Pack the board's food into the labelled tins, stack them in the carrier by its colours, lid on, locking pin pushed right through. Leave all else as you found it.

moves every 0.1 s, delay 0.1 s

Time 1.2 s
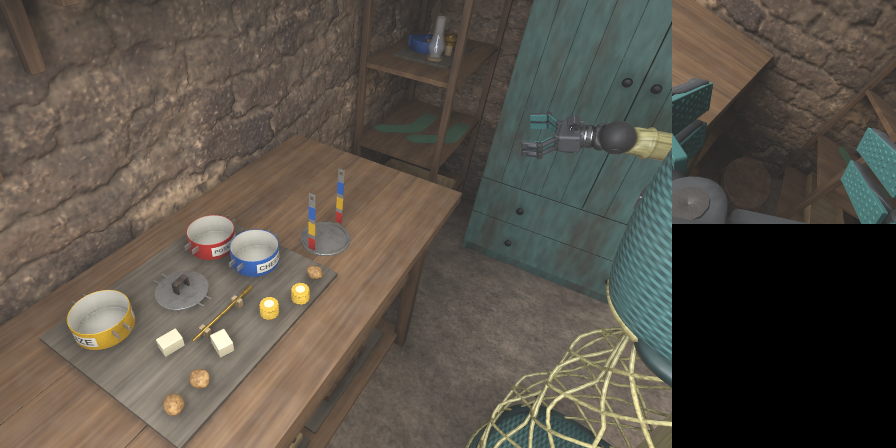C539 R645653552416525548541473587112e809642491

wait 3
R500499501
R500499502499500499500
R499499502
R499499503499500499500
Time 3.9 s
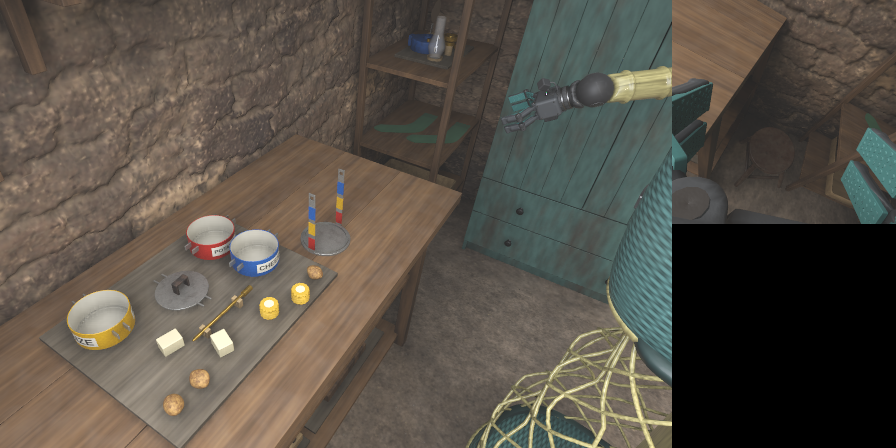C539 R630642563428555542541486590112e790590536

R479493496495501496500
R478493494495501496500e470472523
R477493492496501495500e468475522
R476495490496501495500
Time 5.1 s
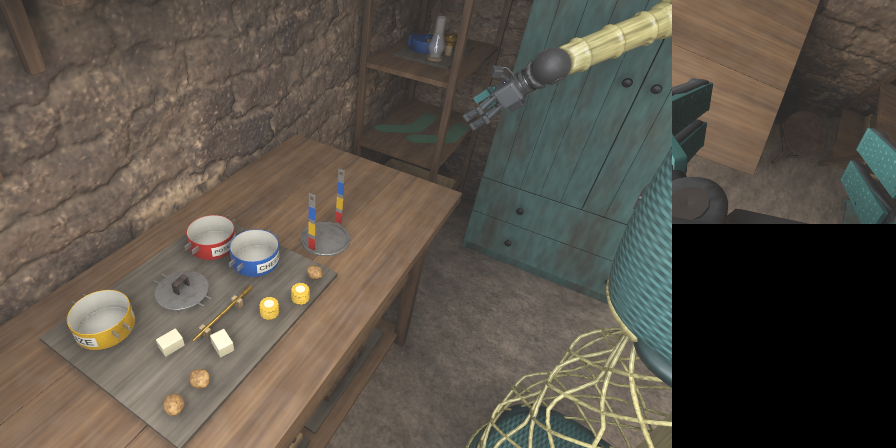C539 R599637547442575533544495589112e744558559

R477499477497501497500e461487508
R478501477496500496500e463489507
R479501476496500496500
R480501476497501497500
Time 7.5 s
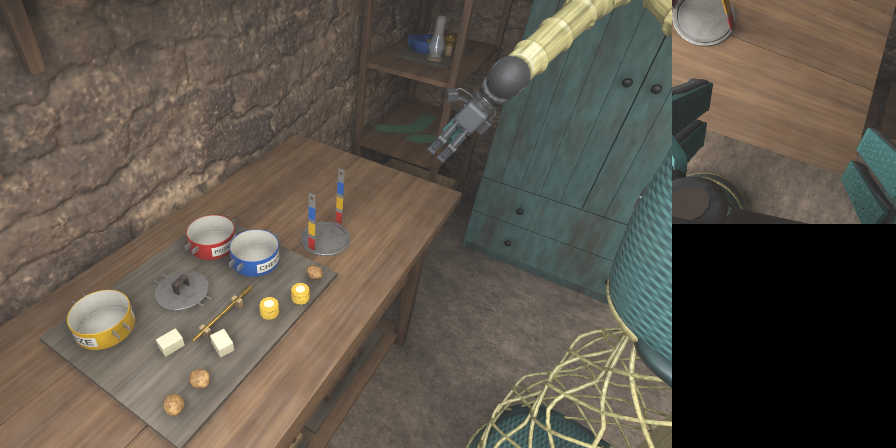C539 R573640508458588523547500588112e688546561

B509500522
R497501499 B514500535
B519501546
B523501556
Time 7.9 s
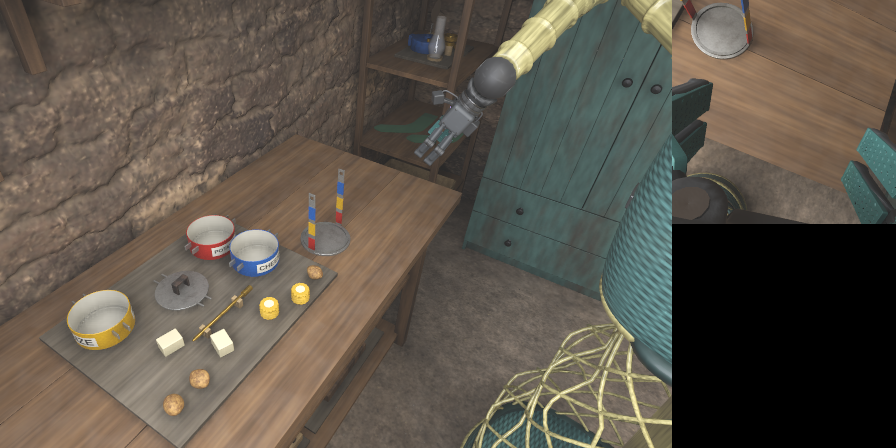C539 R557640500456588518538500592112e666546564

B527502564
R499500499500499500500 B529502570
B531502573
B532502576
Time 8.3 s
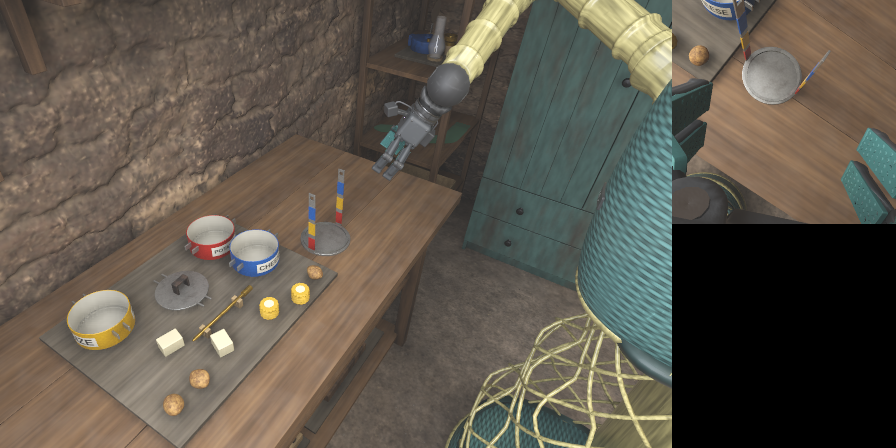C539 R526640480453588509518500598112e620546565

B532502577
R499500498 B531502575
B530502571
B527502564
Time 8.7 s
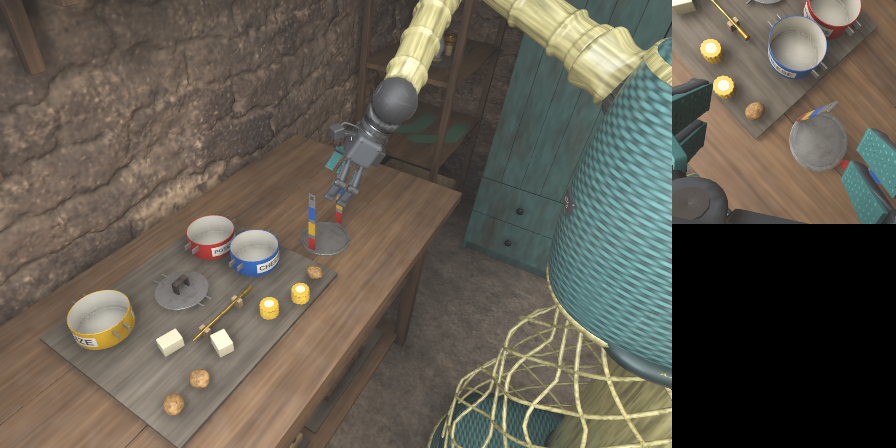C539 R497640451452588498495500600112e570546555

R501499500 B524501556
B520501546
R502499501 B515501536
B510501524
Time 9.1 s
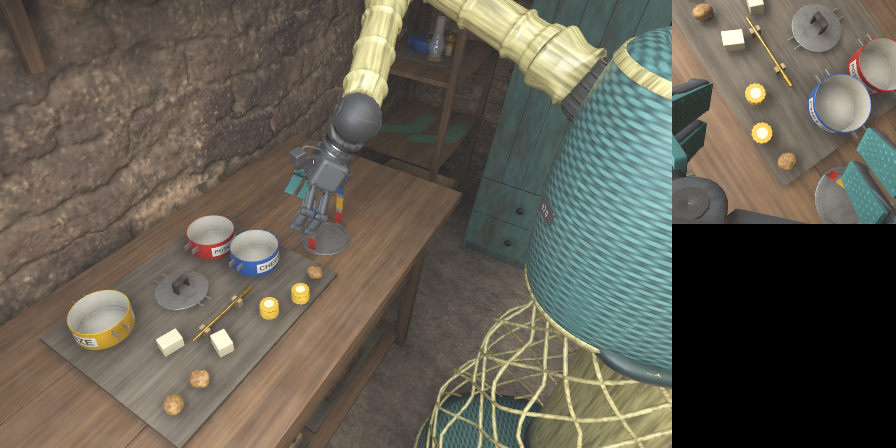C539 R483640430453588491481500598112e540546543

B504500511
R502499502500501500500
hold
hold
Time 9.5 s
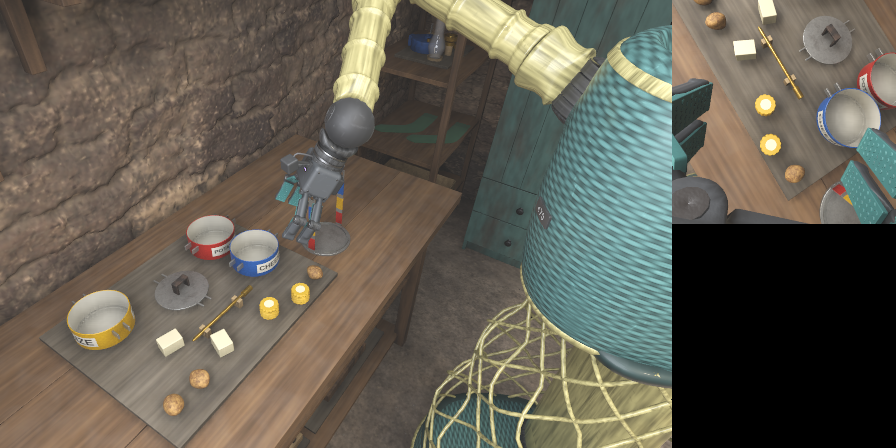C539 R482640427453588491480500598112e537546542

hold
hold
R501499499
hold
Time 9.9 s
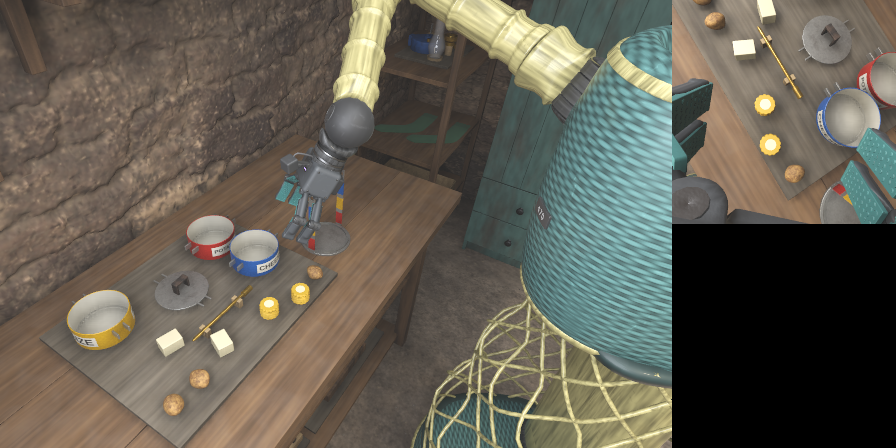C539 R482640427453588491480500598112e537546542

hold
hold
R501510500500500500460
R502522501500500499460
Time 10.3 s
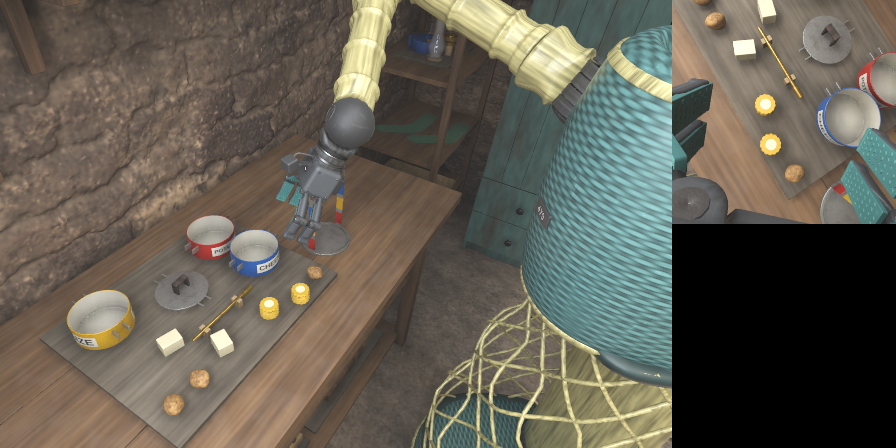C539 R482642427453588491480500598112e536546541

R502536502500500498460
R502545502500500498464
R503550502501501498500
R503549502501501498500
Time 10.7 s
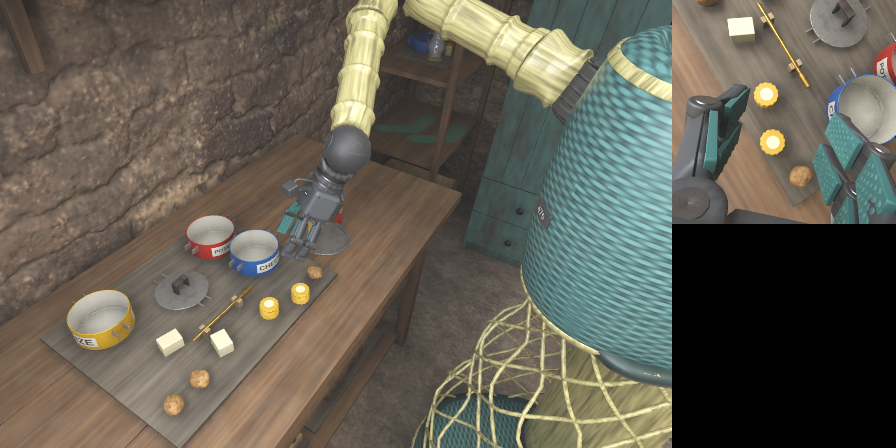C539 R483660428456589491480500598067e531556540

R503543502500500498500e491529498
R502534502500500498500
R502524502
R501515501
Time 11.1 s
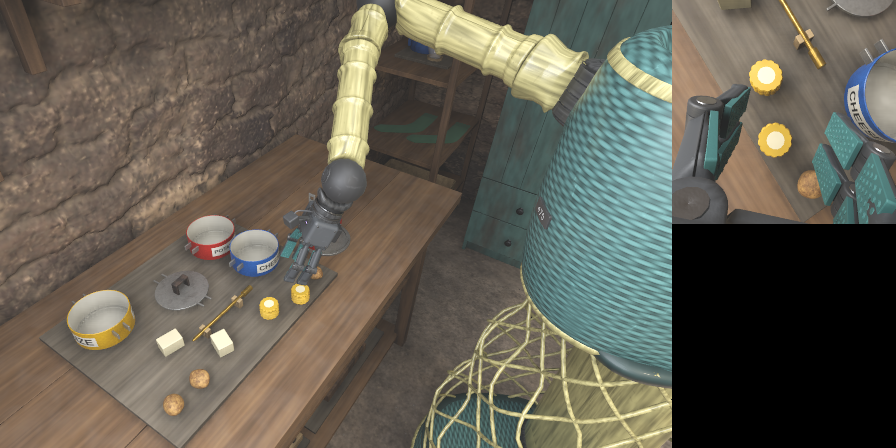C539 R484676429458591492481500598067e528566538

R501506500
R501501499
hold
hold
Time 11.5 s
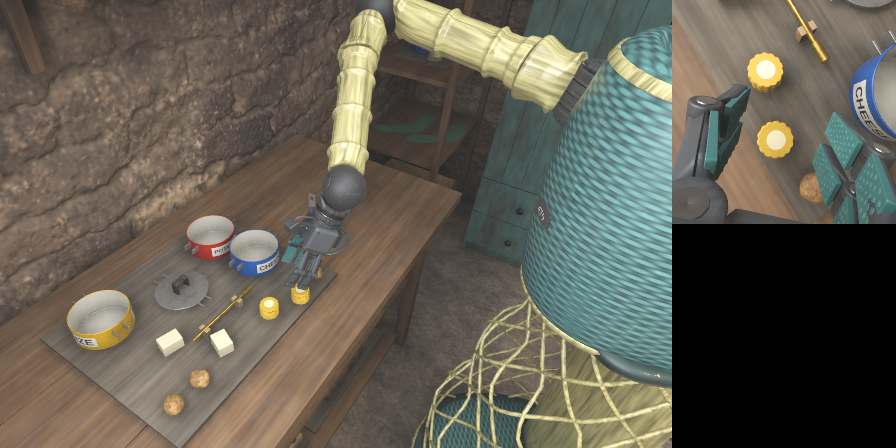C539 R484677429458590492481500598067e527567538

hold
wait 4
R503512500
R506524501
R505530501
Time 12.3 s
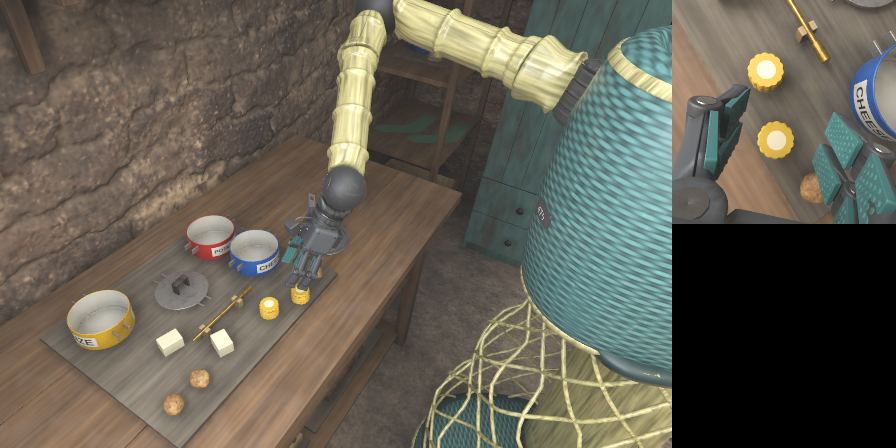C539 R485681429458590492481500598067e527571538

R503529501
R501524500
R500517500
R500509500
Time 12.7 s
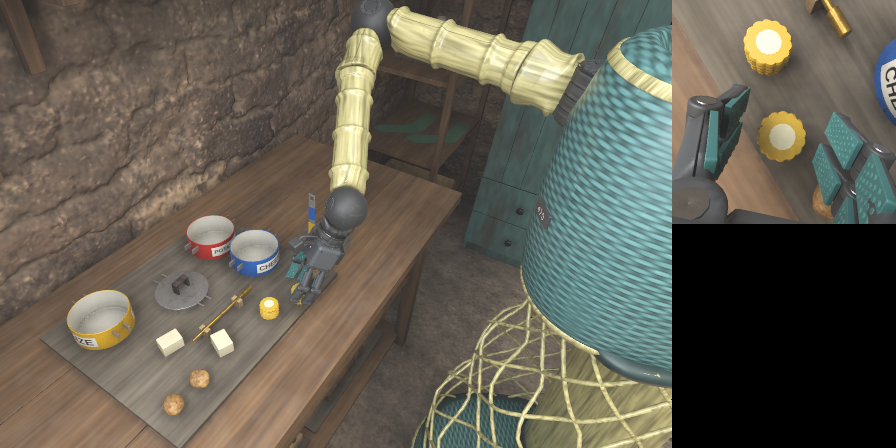C539 R486692430458590492481500598067e525578536

hold
hold
R501499499500500500471
hold
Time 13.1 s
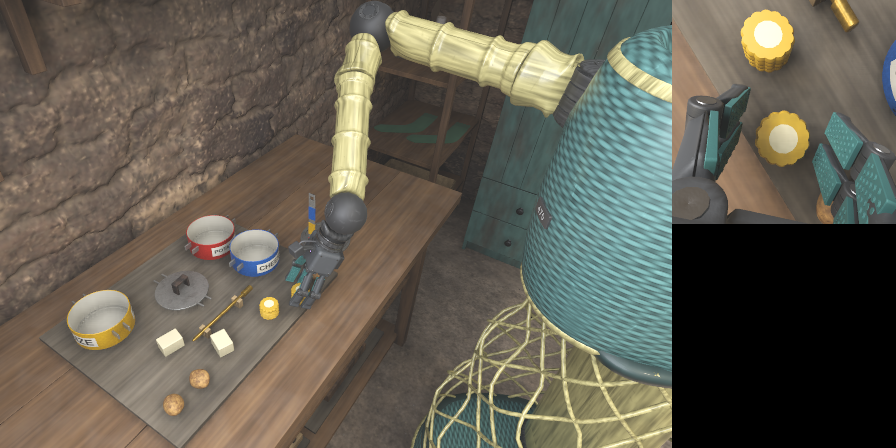C539 R486693430458590492481500598067e525578536

R500499500
hold
hold
hold
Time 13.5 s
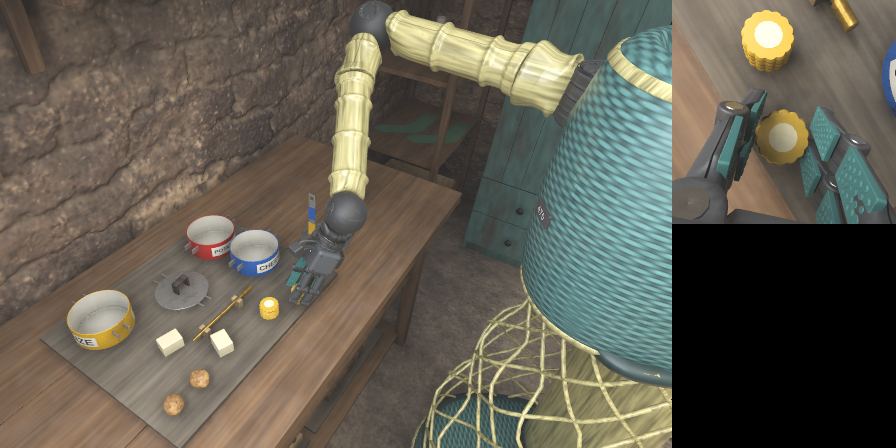C539 R486693430458590492481500598041e525578536

R500487499500500500495
R498474499
R487467496500500499500
R473467493e497475491
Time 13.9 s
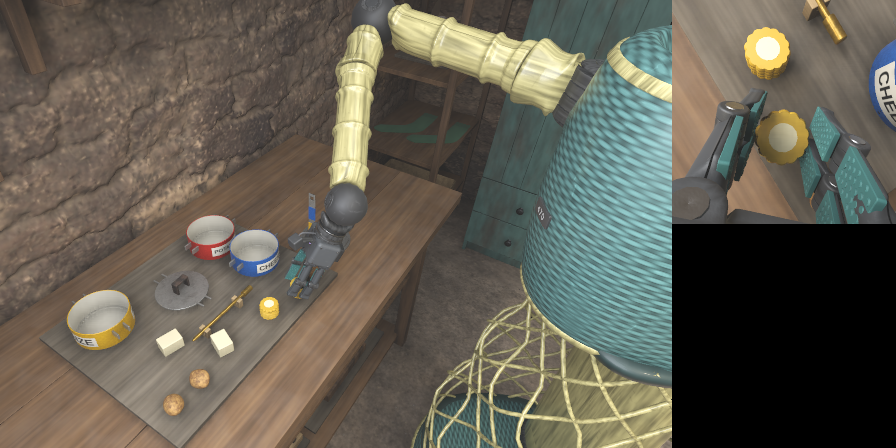C539 R484684429458590491481500598041e526571537

R460472490501500498500e492479485
R453479488501500498500
R450481487500500498500
R450482487
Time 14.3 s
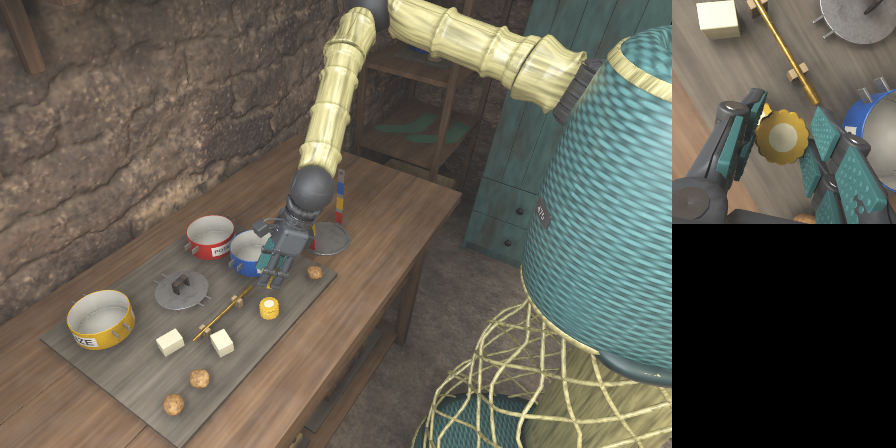C539 R465674424462592492481500598041e521563529

R449483488500500499500
R449485487501499499500
R448489487501499499500e485502475
R448493487500500499500
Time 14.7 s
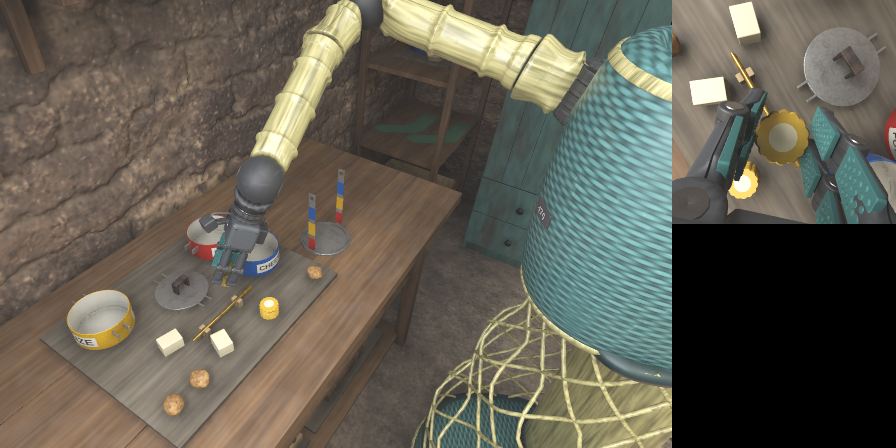C539 R443668418464593493480500598041e515561518

R448498488500500499500
R448502488
R448505487500500500500
R448507487500500499500
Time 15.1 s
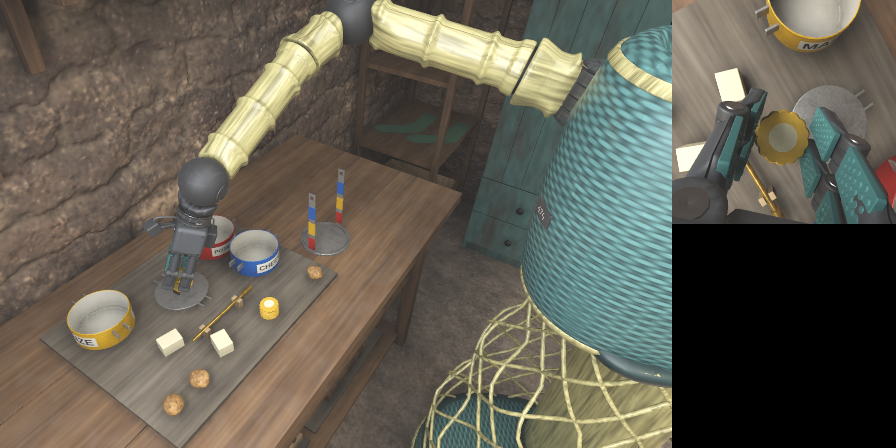C539 R420668412467594493480500598041e508567504

R448510488501500499500
R448510488501500500500
R452510488501500500500
R458510490
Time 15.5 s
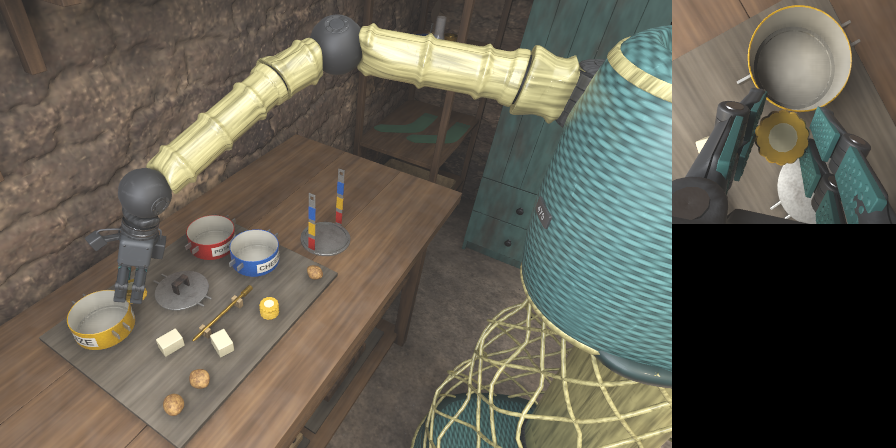C539 R398672406470595493479500598041e501578486

R468508493
R479506496
R490502498500500500500
hold
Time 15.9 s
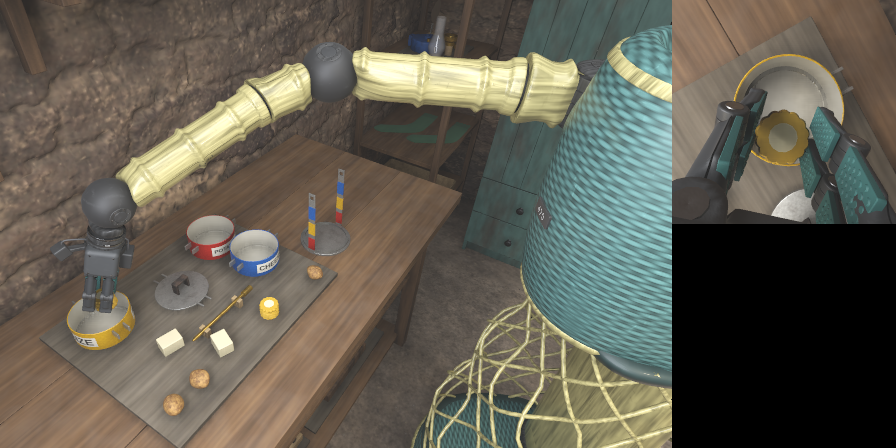C539 R388674404470595493479501598041e499585475

hold
hold
hold
R500500500
R500506502
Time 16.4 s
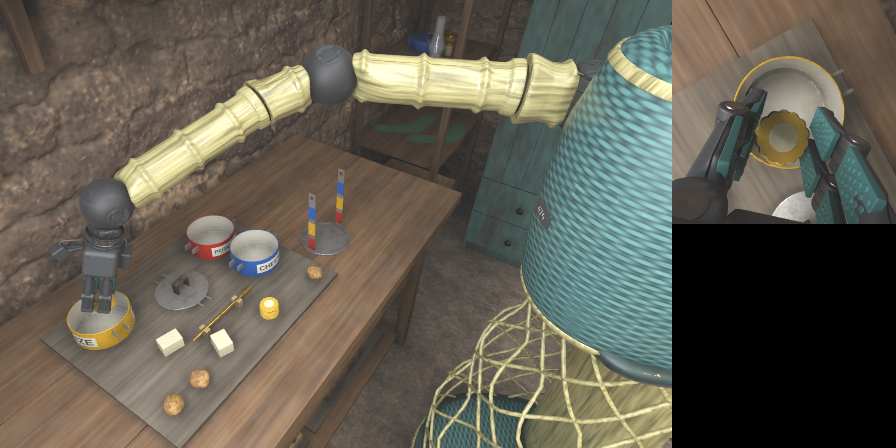C539 R388675404470595493479500598041e499585475

R501516505501500500500
R501523506
R500525503
R500523501
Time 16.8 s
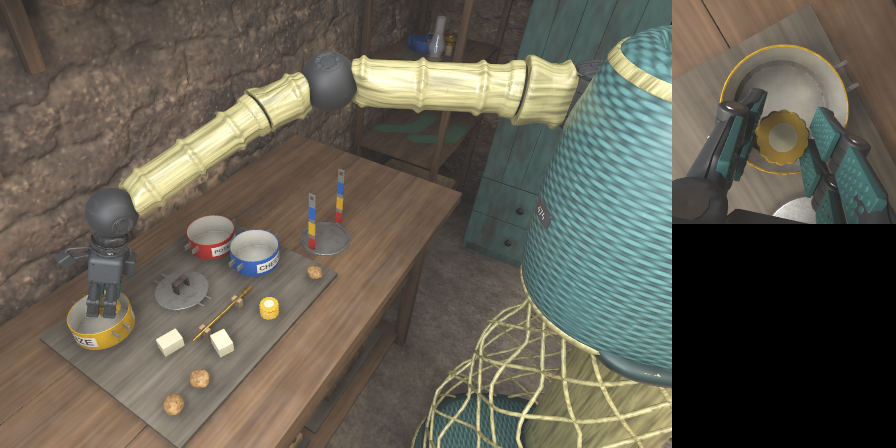C539 R388683406470595494479500598041e499590474

R501519499
R500511499
R500505500
R500500500500500501510
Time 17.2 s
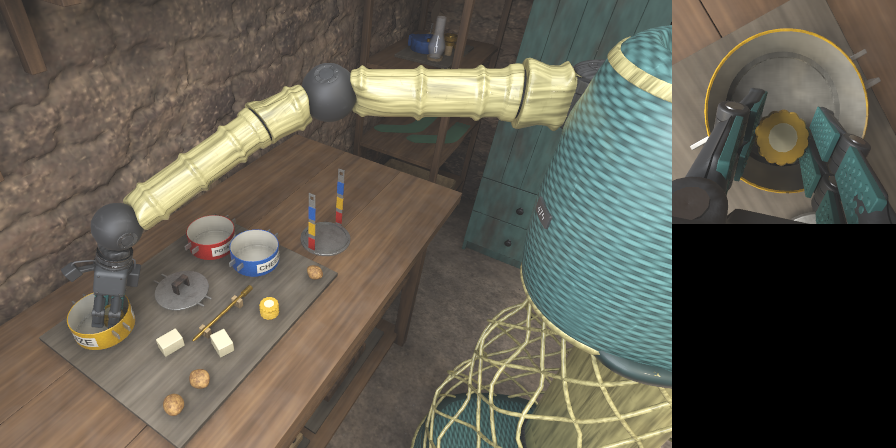C539 R388689406470595494479500598041e499594473

R501499500500500500507
hold
hold
R500500499
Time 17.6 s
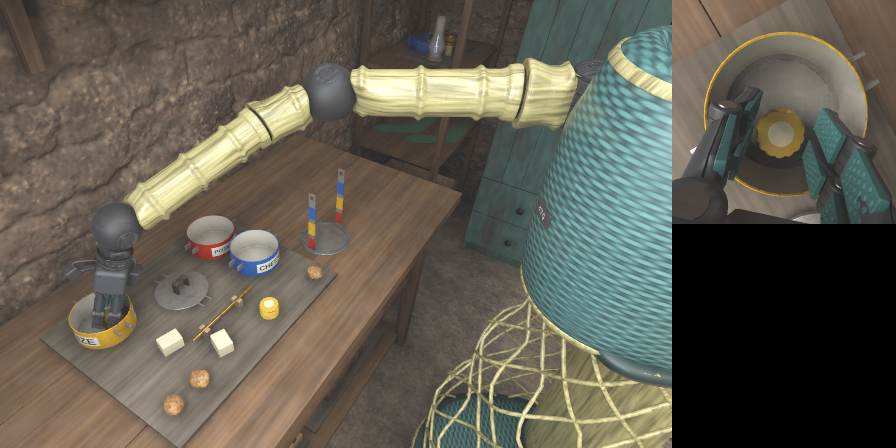C539 R388689406470595494479500598048e499593473

hold
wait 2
R500488500
R501475500
R505466498500498501500
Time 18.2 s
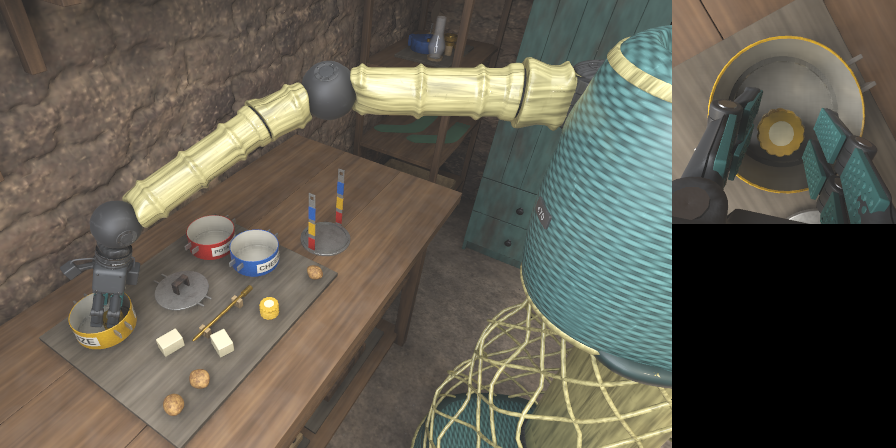C539 R388684406470595494479500598048e499590475

R512467495499495502517
R520476493499490504500
R528488490498485505500
R533495488498483505500
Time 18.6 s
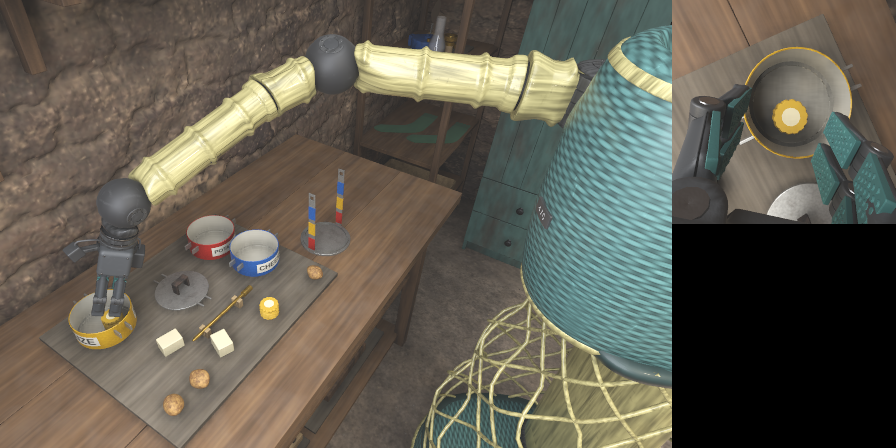C539 R396674403466593488466500594065e501580486

R534497488498483505500
R535501487497483505500
R535504487496483505500
R533507488496484504500
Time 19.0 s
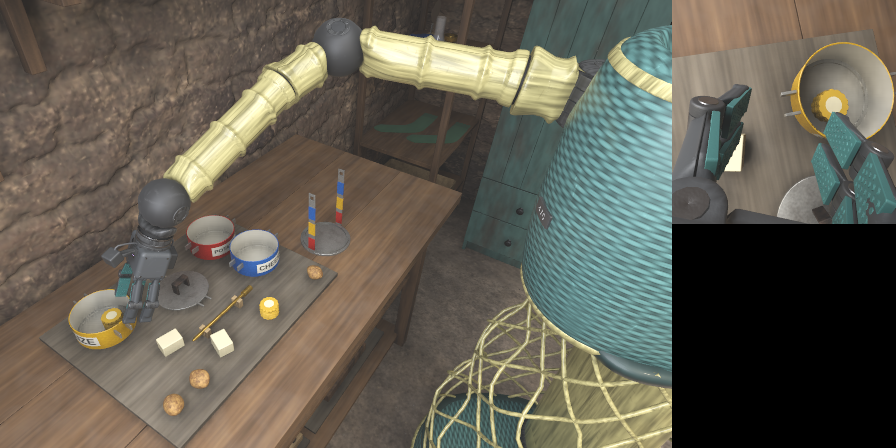C539 R411674398463589475444499583065e505578498

R530508489497486504500
R523508491497489503500e505509515
R517506493498492502500e504508511
Re502507506
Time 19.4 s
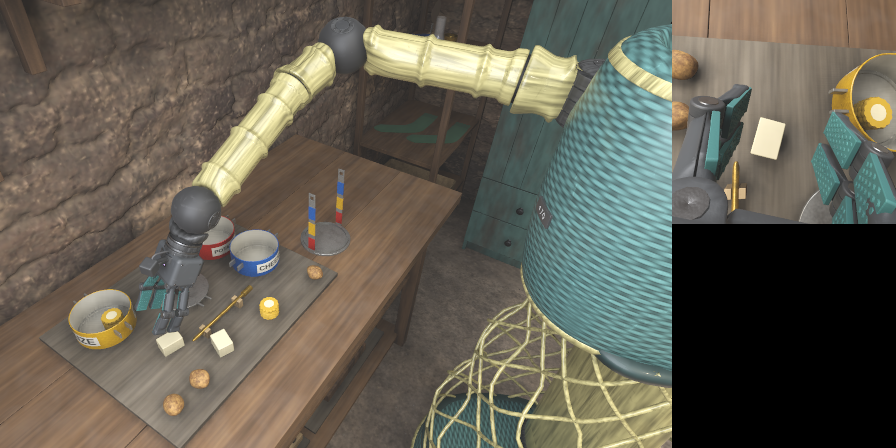C539 R421677394463586466431499572065e507580505

R503502499
hold
hold
R499511500499501499500
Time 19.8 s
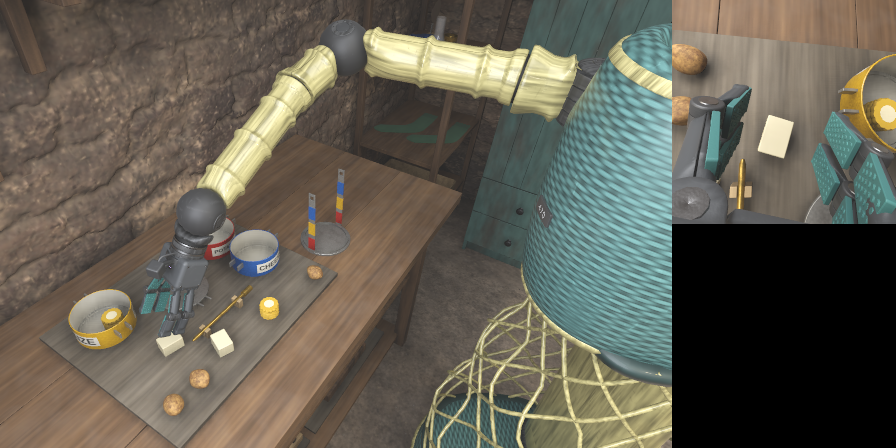C539 R422677394464586465430499571065e507581505

R499524500
R499531500500501500500
R499529499500501500500
R500523499
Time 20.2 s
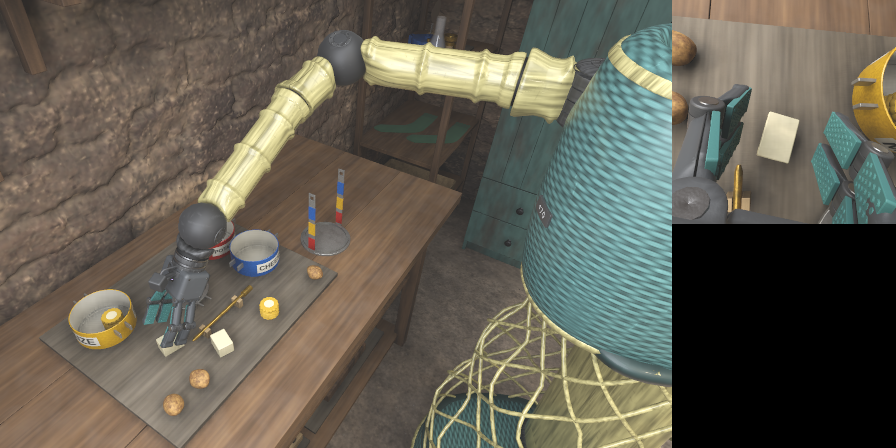C539 R421689394464586465431501572065e506588503

R501517500
R501508500
R500502500
hold
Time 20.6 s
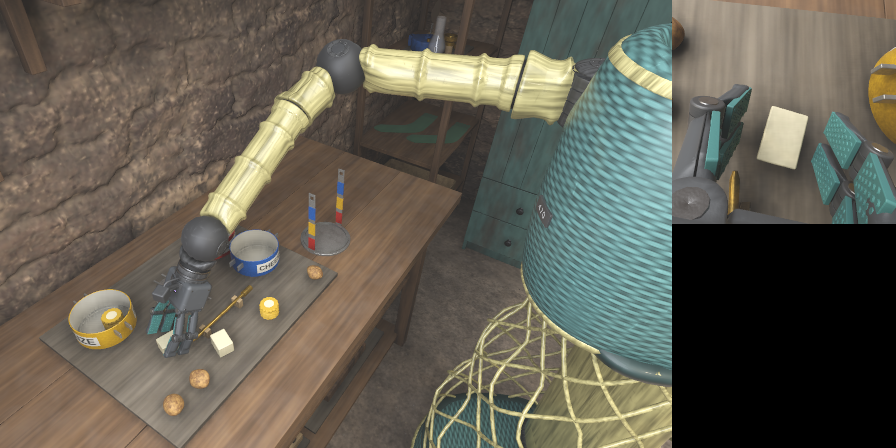C539 R422693394464586465431501573065e506590502

R500499500500500500462
hold
hold
hold
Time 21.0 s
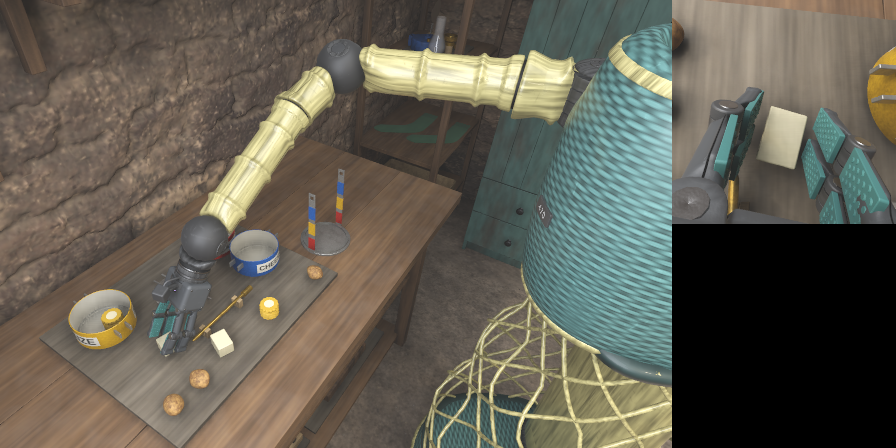C539 R421693394464586465431501573030e506590502

hold
hold
R500500499500500500496
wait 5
R500487500
R502474502
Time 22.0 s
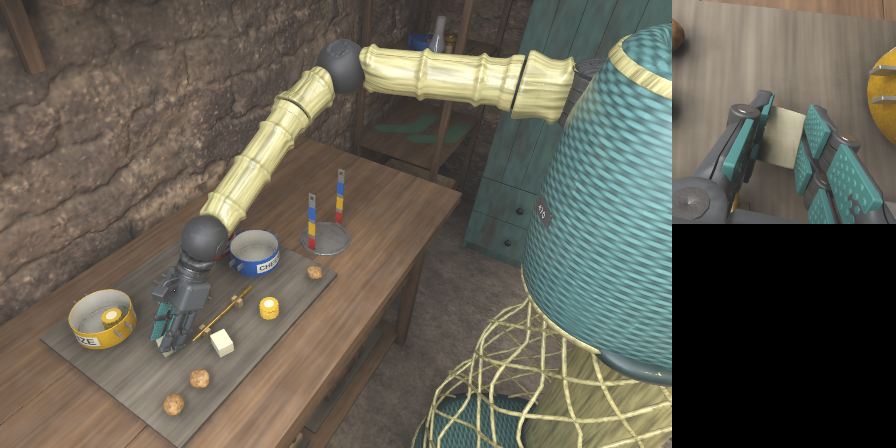C539 R422693394464587465431501573029e506589502

R507465511501502499500
R514466523503504497500
R520469534504506495500
R524475541504507494500
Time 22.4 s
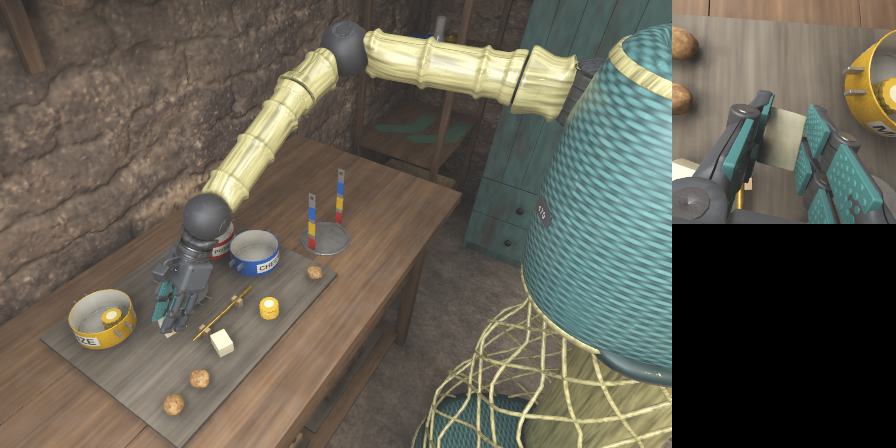C539 R425679400464588469434500575029e510577511

R526478543504508493500
R526480544505508492500
R527485546505508493500
R528490546504507493500
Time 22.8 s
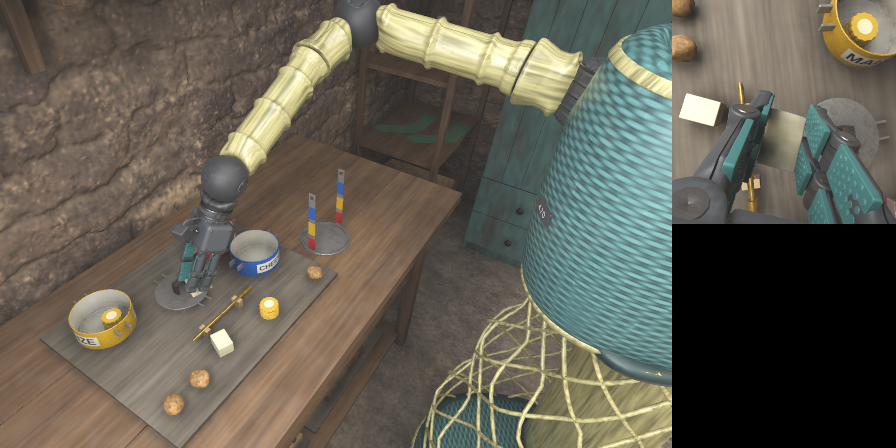C539 R436669419469593478444501583029e518567525

R528496547504507493500e523493531
R528503548504507493500
R528508548503507493500
R527509547503507493500
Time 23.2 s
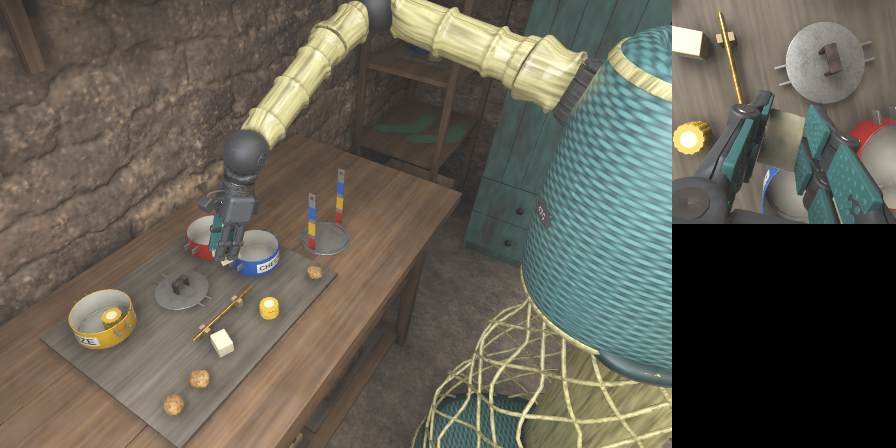C539 R448668440476596486453501588029e528565539

R526511544503507494500
R524510539503506494500
R519509531502505495500
R513506521502503497500
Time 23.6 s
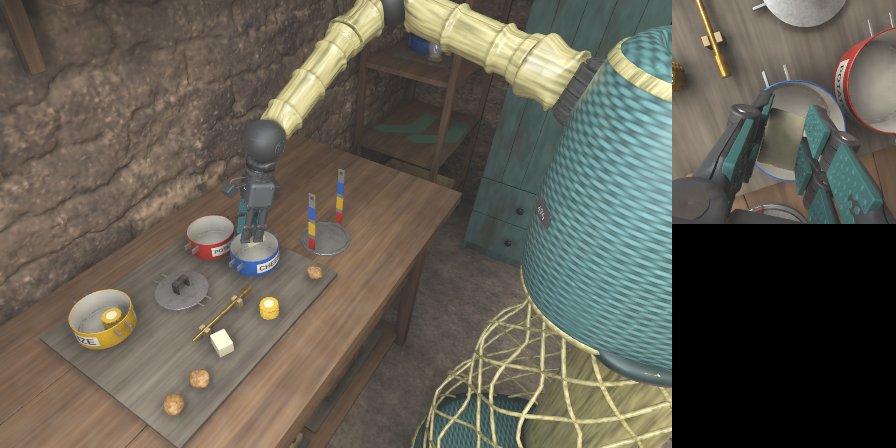C539 R458673458483598492462501592029e537565549

R506503510501502498500
R502501502
hold
hold
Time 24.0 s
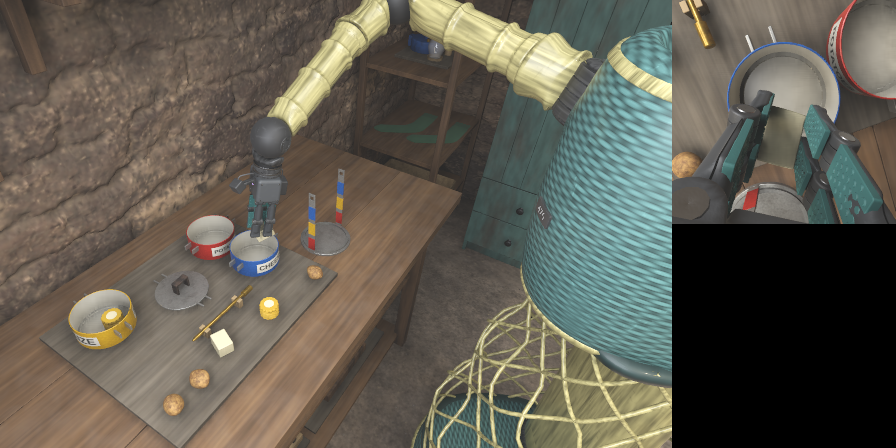C539 R460674462485599493464501593029e539565550

R500509499501500500500
R501518498
R500522498501500501500e495513498
R500521499
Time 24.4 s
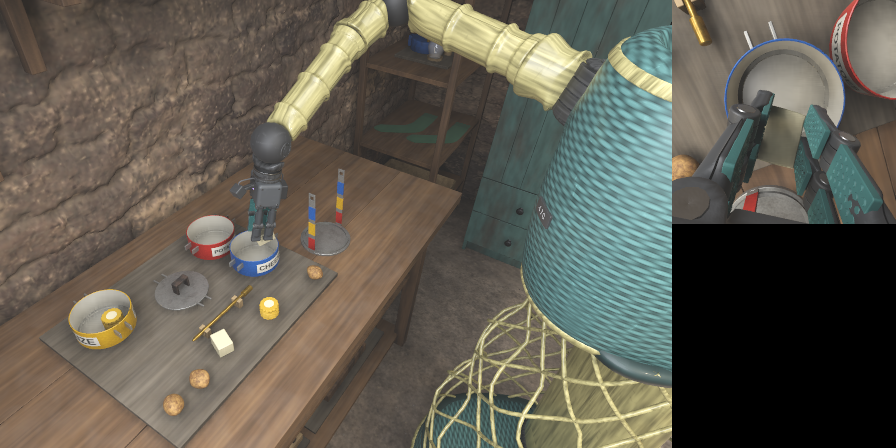C539 R460679462485599494464500593029e537568549

R501521499
R501520499500500500500
R500516499
R500512499
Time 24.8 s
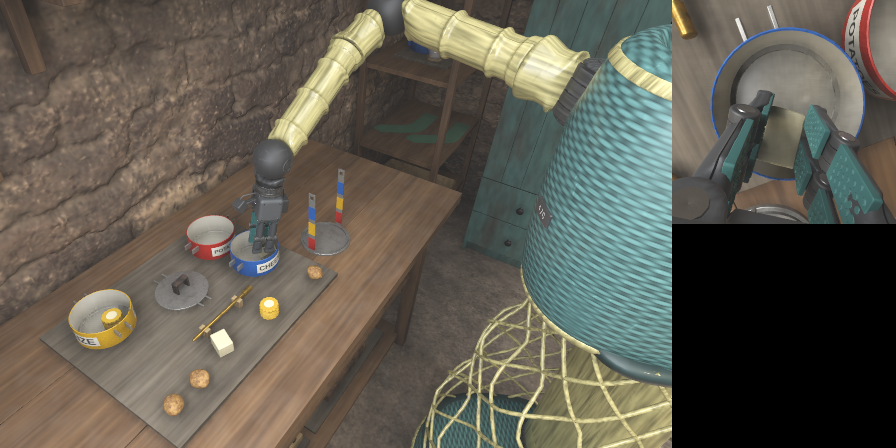C539 R460688462484599494464500593029e535572547

R500506500
R500502500500500500510
R500500500500500500505
hold
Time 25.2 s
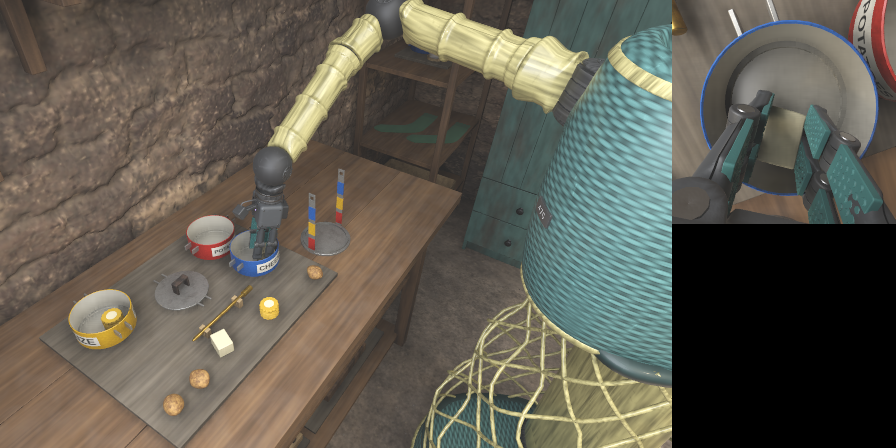C539 R460691462484599494464500593039e534573547

hold
hold
hold
R501488499
R501476499
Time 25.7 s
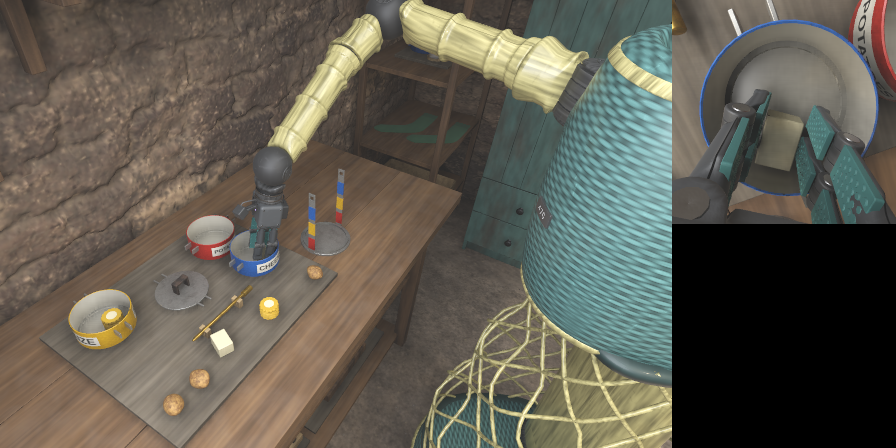C539 R460690462484599494464500593035e535572547

R501465498
R502462493
R506469478499502503500
R511481463498503507533e495493493
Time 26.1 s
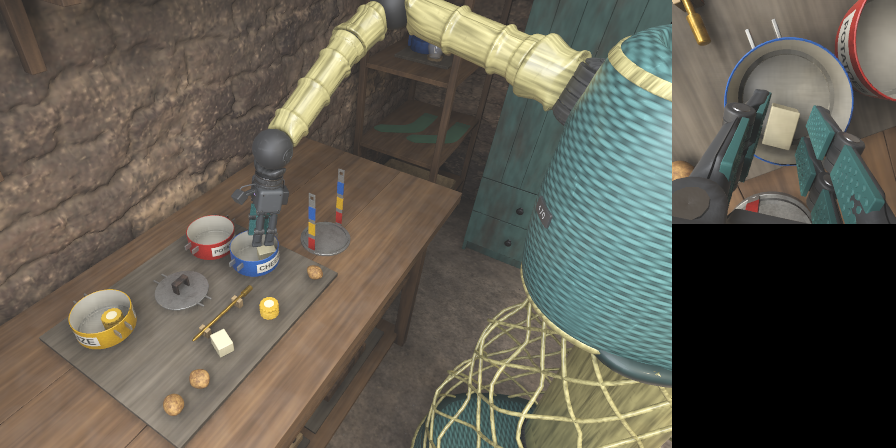C539 R461676460483598494464500593035e537564548

R515491454497504509500e490499489
R516495452497504509500e487501487
R515500452497504508500
R515506453497504508500
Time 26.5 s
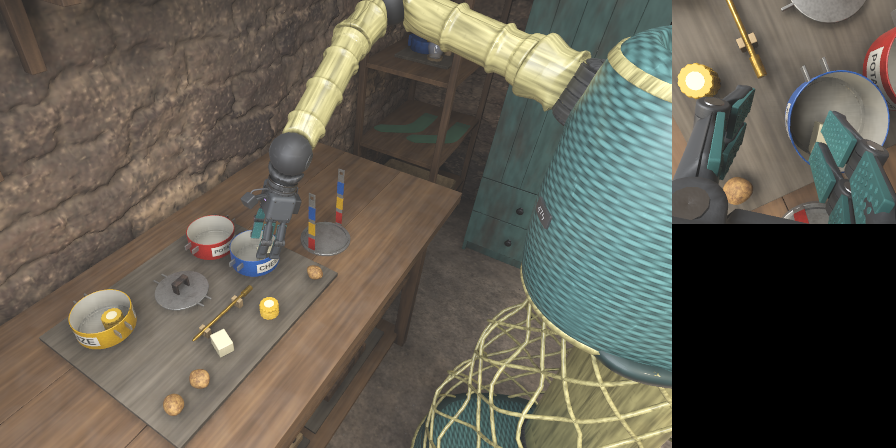C539 R467672440470595492470499595068e531565542

R514510457497503508500
R512511463498503507500
R509509472499502505500
R506507481499501503500
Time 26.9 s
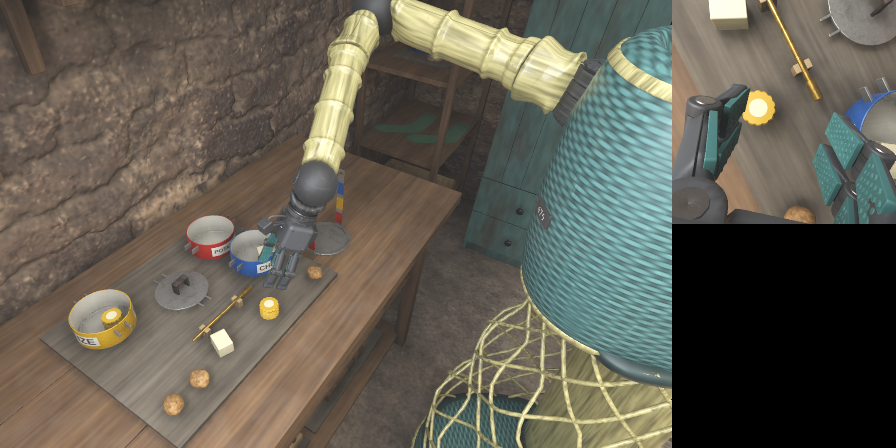C539 R473676423460591490475499597068e523570532

R503504490499501502500
hold
R501500500
hold
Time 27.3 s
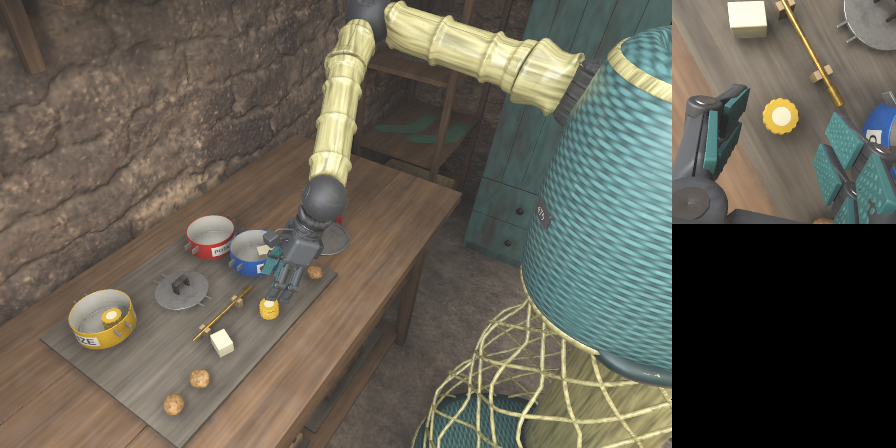C539 R474677419457590490476499597068e521571531

hold
hold
R500512500
R499525499
R499531499e496524498
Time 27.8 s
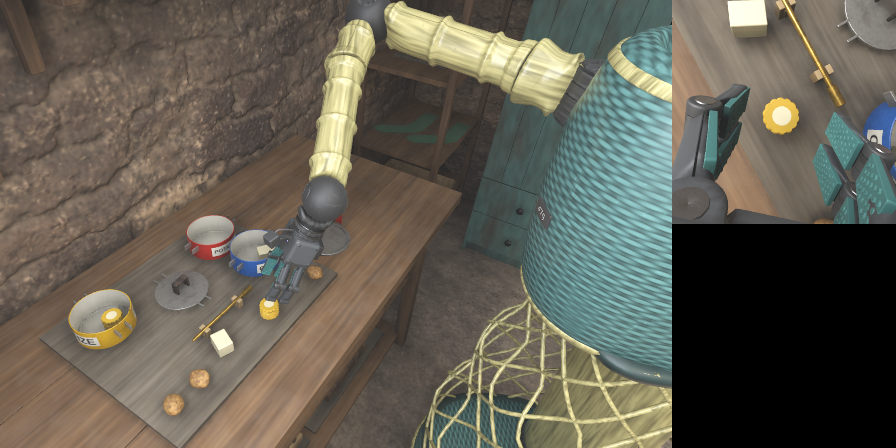C539 R475681419458590490476499597068e520575530

R499528500
R500523500
R501516500
R500508500
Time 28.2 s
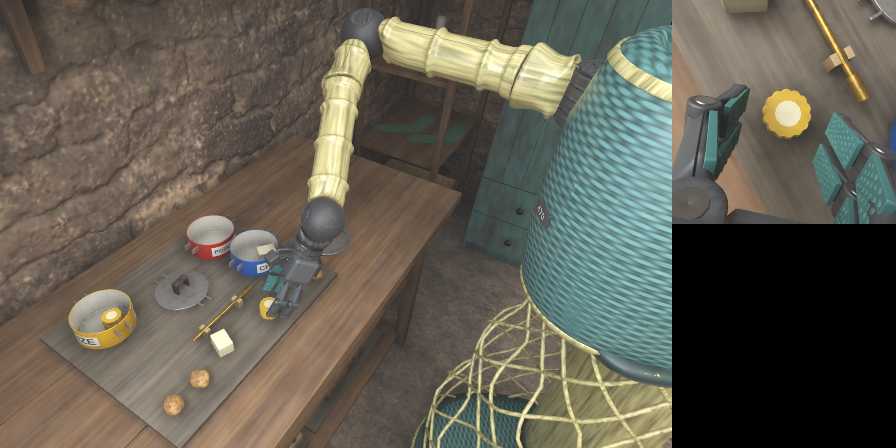C539 R474692419457590490476500597068e519582529

R500503500
hold
R501500500500499500471
hold
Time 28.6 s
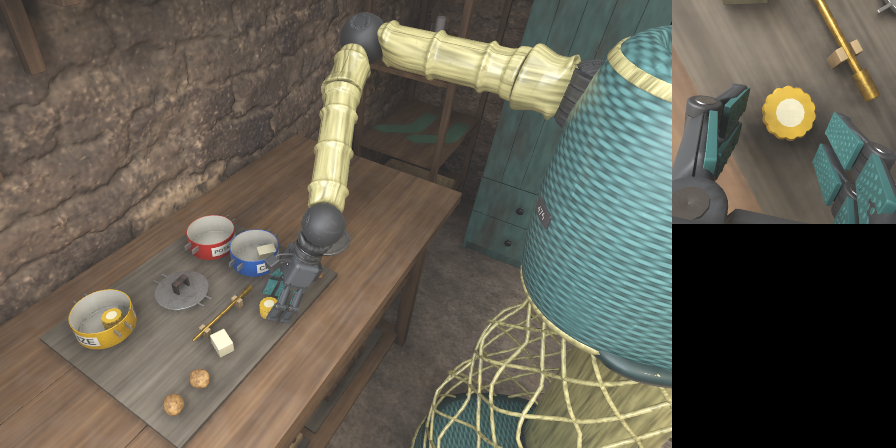C539 R474694419457590490476500597068e519583529

hold
hold
R500500500500500500495
hold
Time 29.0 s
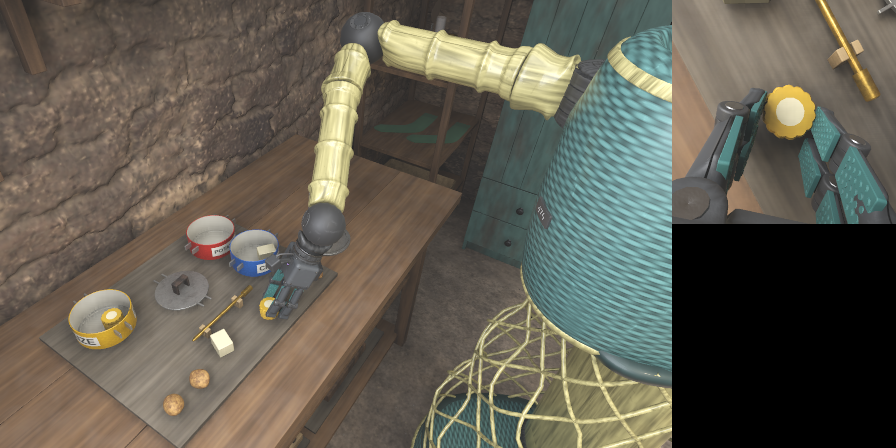C539 R474694419458590489475500597041e519583529

hold
R500486499
R497472499
R485466497
